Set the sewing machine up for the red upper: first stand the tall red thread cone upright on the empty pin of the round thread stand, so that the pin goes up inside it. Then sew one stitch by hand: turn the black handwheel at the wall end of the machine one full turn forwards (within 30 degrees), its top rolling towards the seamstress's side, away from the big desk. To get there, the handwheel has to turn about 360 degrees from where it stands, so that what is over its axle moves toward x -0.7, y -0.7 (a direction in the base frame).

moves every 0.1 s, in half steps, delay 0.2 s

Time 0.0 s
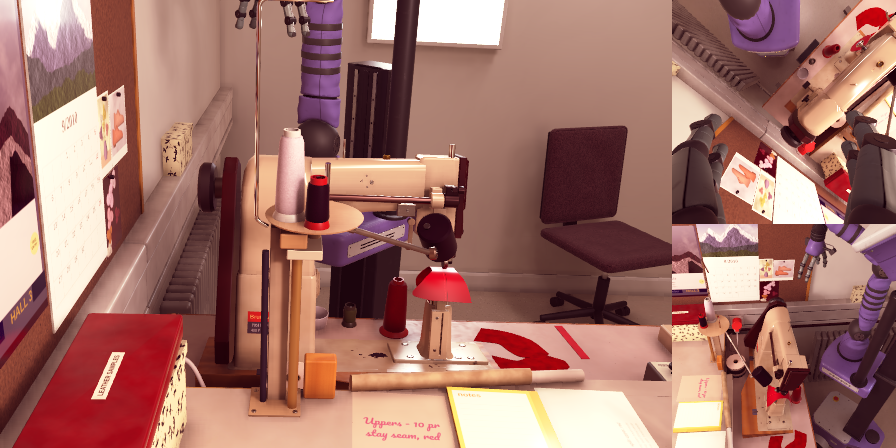C520 R472528597500600500574500433126t518426647i518574647m482574647r482426647e495508665

hold
R502502501
R509512500504500500500
R522526501511500504500
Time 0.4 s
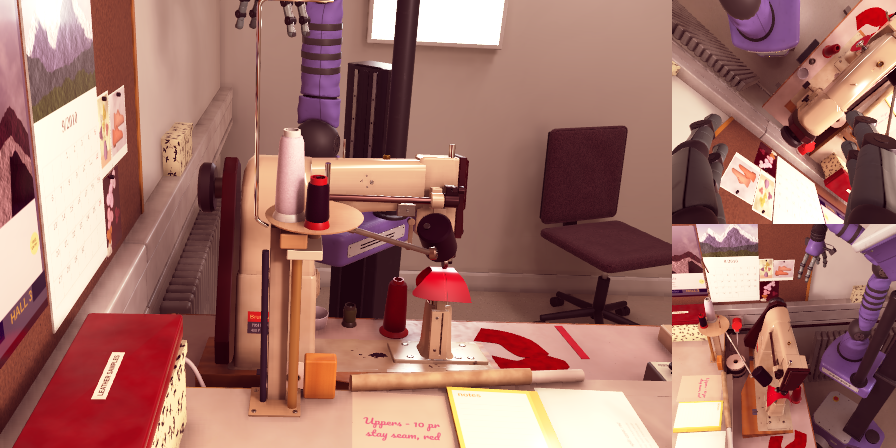C520 R472528597500600500574500433126t518426647i518574647m482574647r482426647e495508665

R537542503518500508500
R549556507523500513500e499500506
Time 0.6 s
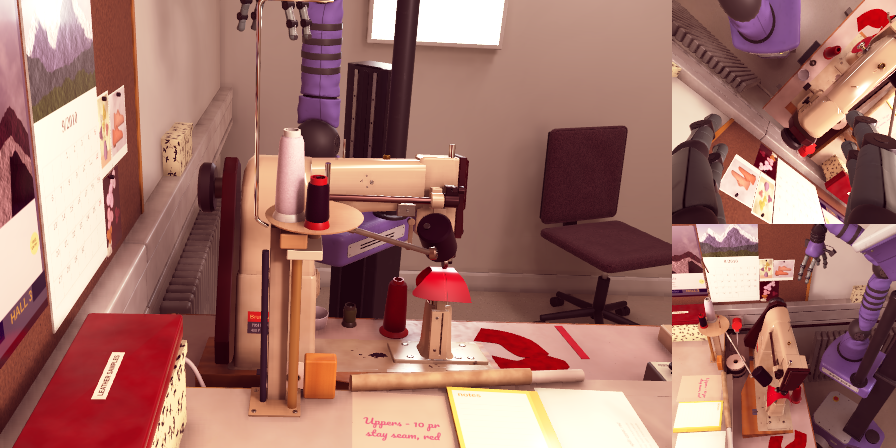C520 R475532598498600506574506433126t518426647i518574647m482574647r482426647e495508665

R554564515525498517500e495500509
R553564521525496521500e498500508
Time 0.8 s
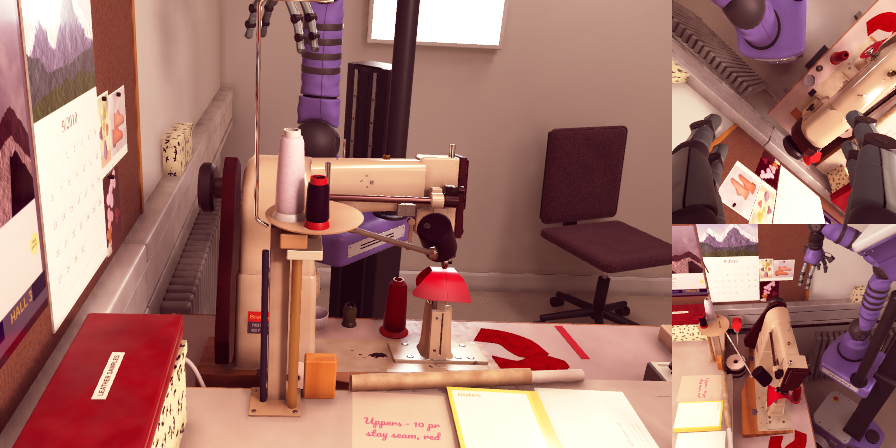C520 R481539599492599515573516434126t518426647i518574647m482574647r482426647e495508666

R547560527522494526500e498500508
R540554527517494526500e498500508
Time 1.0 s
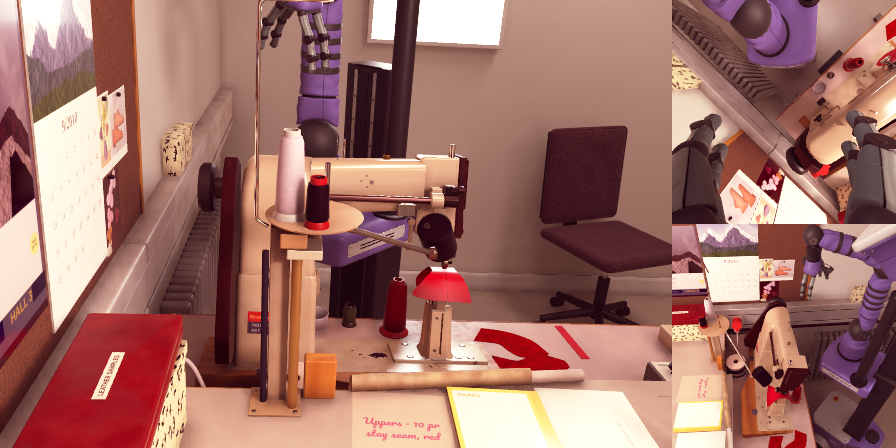C520 R485545601486596522573525436126t518426647i518574647m482574647r482426647e495508667

R530542524513494521500e497500505
R520530518507494516500
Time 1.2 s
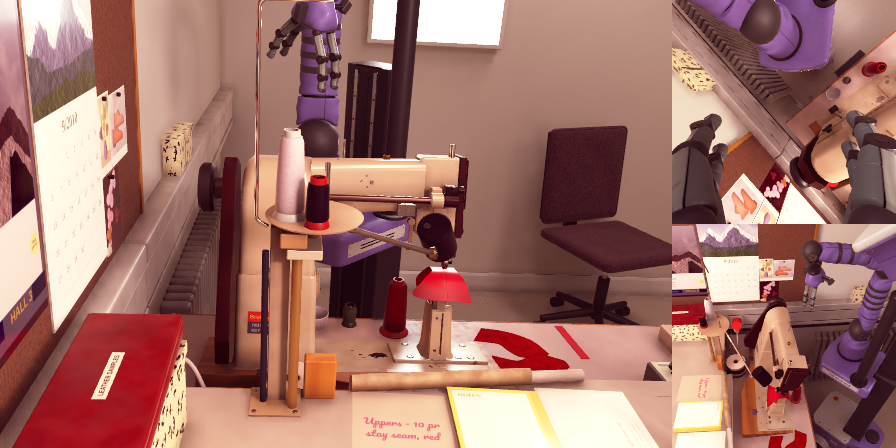C520 R489551604475593529571537440126t518426647i518574647m482574647r482426647e495508668

R510516510504498509500
hold
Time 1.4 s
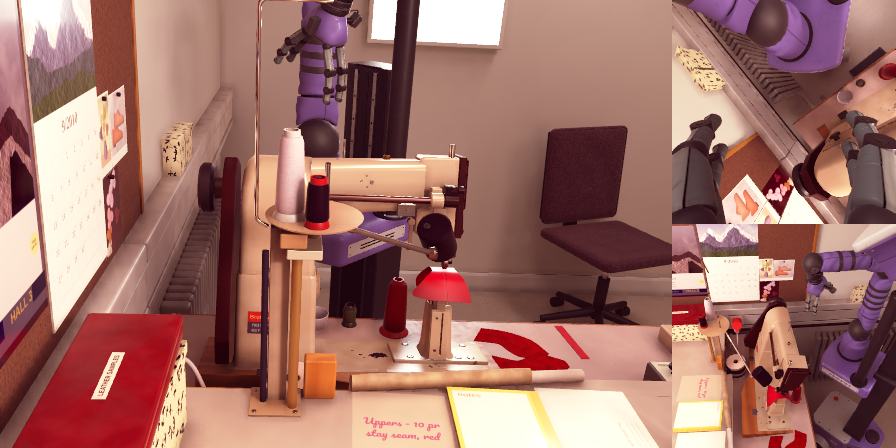C520 R491554607468590531570544443126t518426647i518574647m482574647r482426647e495508668

R500500500500500500500
hold
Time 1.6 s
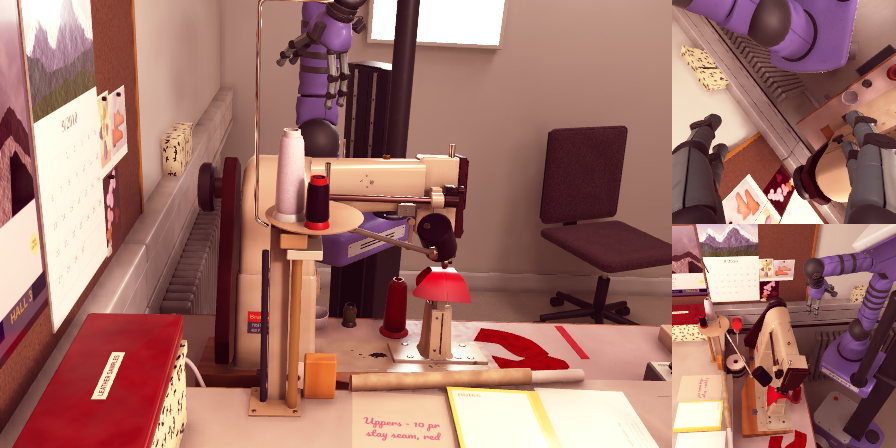C520 R492555607467589532569546443126t518426647i518574647m482574647r482426647e495508668

hold
R513518501497498498500t500503500i500497500m500497500r500503500
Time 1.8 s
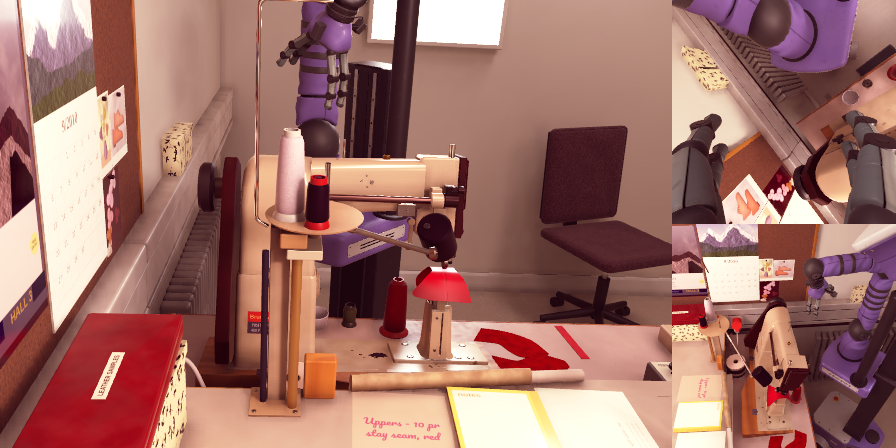C520 R492555607467589531569545443126t518426647i518574647m482574647r482426647e495508668

R530540503490498497500t500509500i500491500m500491500r500509500
R544558507486498497500t500512500i500488500m500488500r500512500
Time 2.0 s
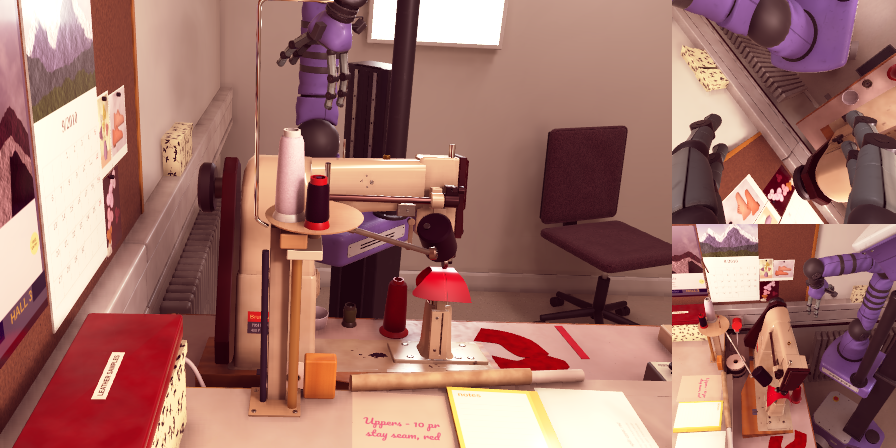C520 R493556607467590530569544443126t518427647i518573647m482573647r482427647e495508669

R553572507484496496500t500510500i500489500m500489500r500511500
R561580507482496495500t500507500i500489500m500489500r500511500
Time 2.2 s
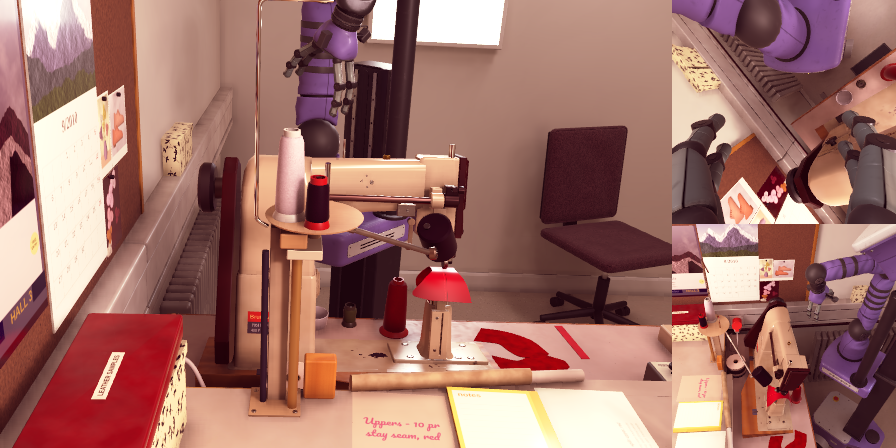C520 R499565608468592524571540441110t518437647i518563647m482563647r482437647e495508672

R562584508481496494500t500506500i500489500m500489500r500511500
R562586508480496495500t500505500i500489500m500489500r500511500
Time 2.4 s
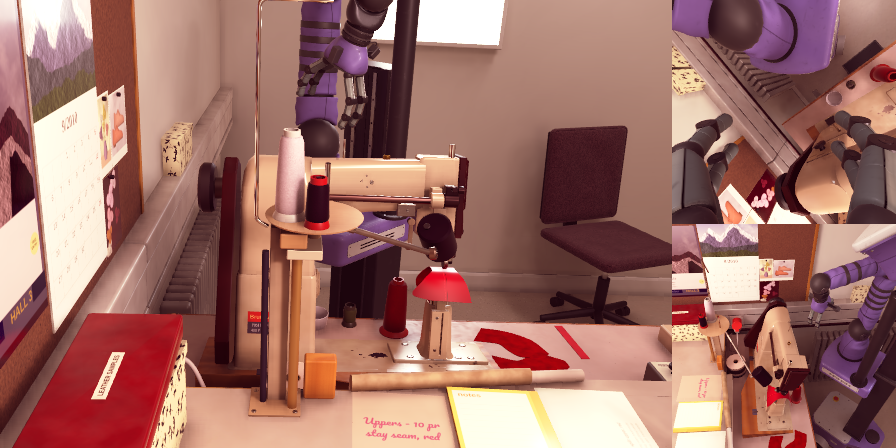C520 R506574608469594517572534440100t518441647i518557647m482557647r482443647e494508674

R563588506481496494500t500506500i500490500m500490500r500510500
R563588506481496494500t500507500i500496500m500496500r500504500
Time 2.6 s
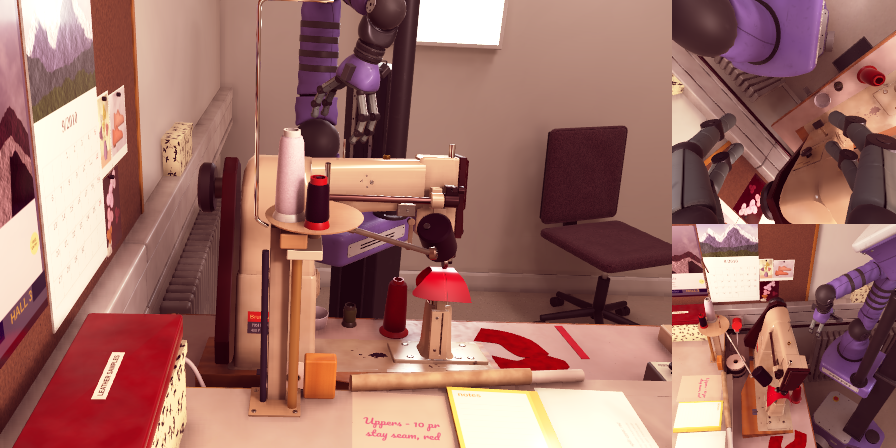C520 R511582609470595511573530439092t518444647i518552647m482552647r482448647e494509676

R563586506481496494500t500508500i500496500m500496500r500504500
R563586506481496494500t500499500i500496500m500496500r500504500
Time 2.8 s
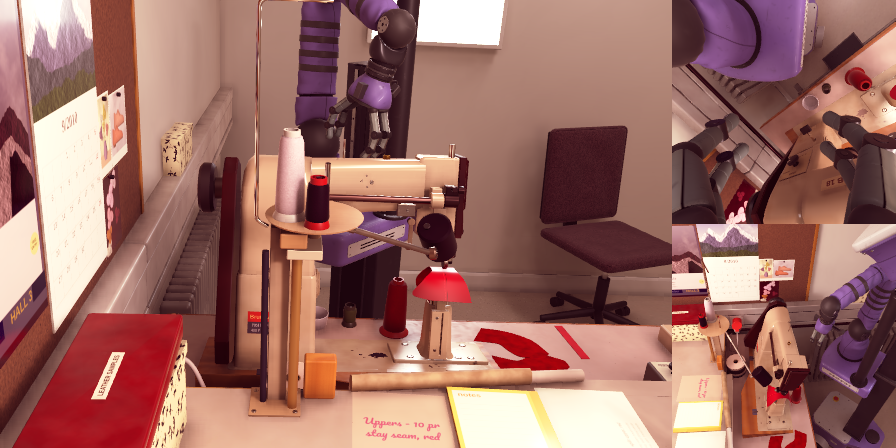C520 R520594610472596502575523438082t518449647i518547647m482547647r482453647e495509675

R563588503481496494500t500510500i500479498m500479498r500521498
R563588503481496494500t500502500i500499500m500499500r500501500
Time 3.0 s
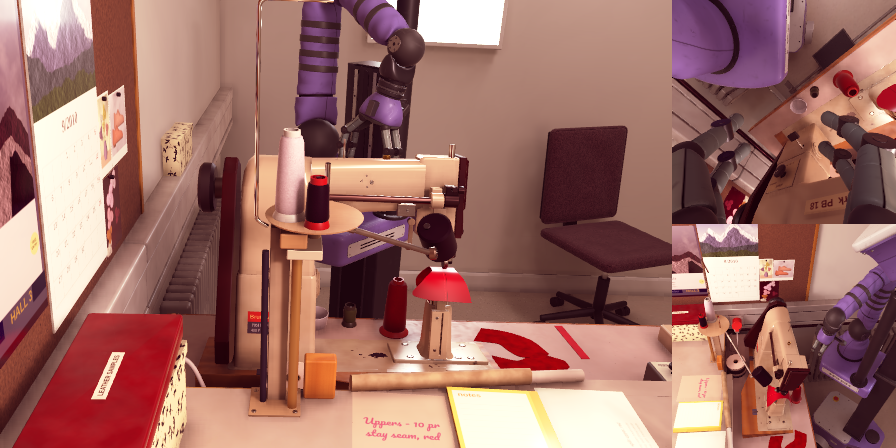C520 R527604610474596495576517438078t518450647i518544647m482544647r482456647e496508673

R562590501482496495500t500505500i500498500m500498500r500502500
R560590500482496495500t500499499i500510500m500510500r500490500
